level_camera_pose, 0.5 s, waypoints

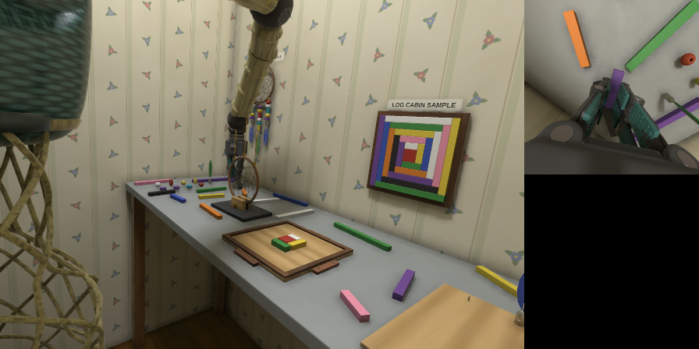R -97 231 1173, 1 100 1, -93 0 37, 15. Camera 289, 1 18 98, 100 -8 0
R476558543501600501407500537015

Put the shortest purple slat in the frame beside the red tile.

R505551504505600494416508553000
